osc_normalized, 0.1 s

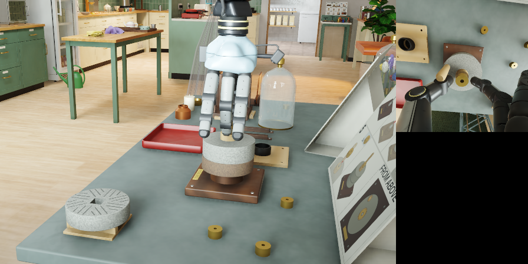R 689 17 945, 0 0 -100, -22 -98 0, 38, tips 0 -32 176, 30 125 157, 0 30 178, -30 124 157. Camera 588 -851 1190, 4 95 -30, 100 -4 2

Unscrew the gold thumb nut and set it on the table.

[0.002, -0.004, 0.001, 0.010, -0.007, -0.289, 0.50, 0.000, 0.000, 0.000, 0.000, 0.000, 0.000, 0.000, 0.000, 0.000, 0.000, 0.000, 0.000]
